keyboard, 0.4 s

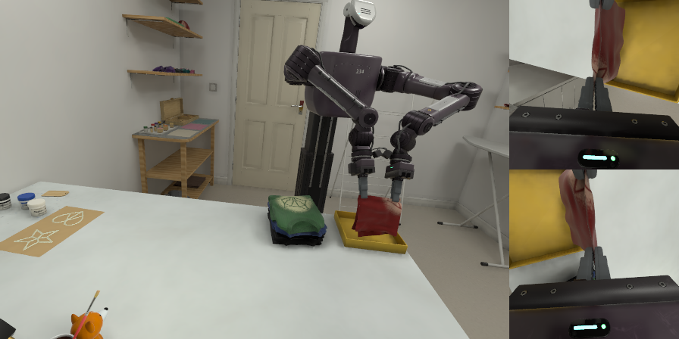R 410 367 827, 6 89 -46, -9 -45 -89, 3. L 516 367 817, -14 89 -44, 10 45 89, 3. Base. Camera 548, 2 34 94, 100 -7 0

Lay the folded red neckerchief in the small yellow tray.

R> f33 s5 x3 L> a1 f33 s6 x3
